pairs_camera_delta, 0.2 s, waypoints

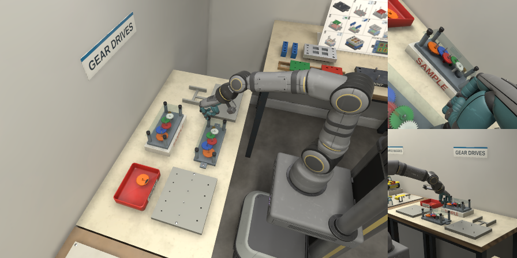R 53 -45 961, 1 66 75, -95 -22 21, 0, tips 18 37 68, 14 40 105, 5 36 62. Base. Camera 791, -1 -66 -75

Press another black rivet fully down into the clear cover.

position x=+9 y=-16 z=+25 rotation rx=+0.2 ry=+0.1 rz=+0.0 thumb thumb_x=+0 thumb_y=+0 thumb_z=+0 index index_x=+0 index_y=+0 index_z=+0 middle middle_x=+1 middle_y=+0 middle_z=+0 | base forward=+0 left=+0 turn_left=+0.0
